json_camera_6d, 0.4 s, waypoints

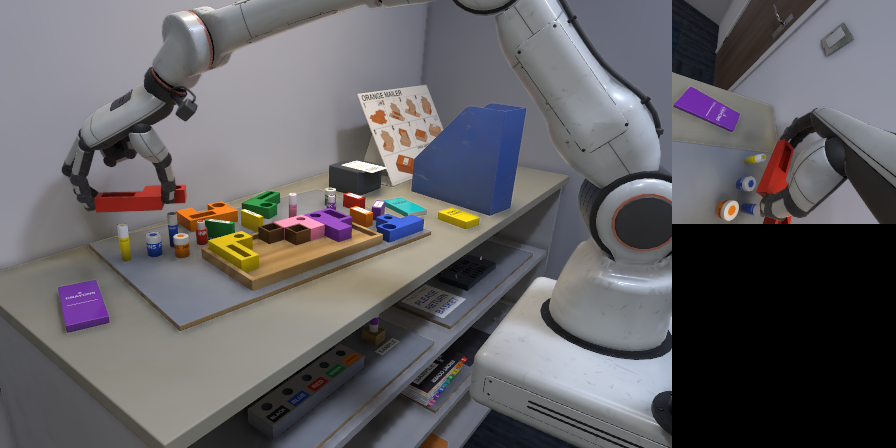R -353 -49 874, -8 78 62, -98 5 -19, 100, tips 22 4 177, 33 126 178, 9 126 178, -14 60 79, -31 59 72. Base. Camera 1158, 3 -93 -36
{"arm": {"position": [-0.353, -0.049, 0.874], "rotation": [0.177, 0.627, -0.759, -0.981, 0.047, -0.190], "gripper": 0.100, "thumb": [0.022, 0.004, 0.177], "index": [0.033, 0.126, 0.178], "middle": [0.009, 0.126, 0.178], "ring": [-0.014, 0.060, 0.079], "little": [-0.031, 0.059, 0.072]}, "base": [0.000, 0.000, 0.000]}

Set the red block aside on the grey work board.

{"arm": {"position": [-0.316, -0.026, 0.817], "rotation": [-0.242, 0.621, -0.746, -0.968, -0.105, 0.227], "gripper": 0.085, "thumb": [0.023, 0.032, 0.176], "index": [0.033, 0.111, 0.178], "middle": [0.009, 0.111, 0.176], "ring": [-0.014, 0.060, 0.080], "little": [-0.030, 0.059, 0.072]}, "base": [0.000, 0.000, 0.000]}
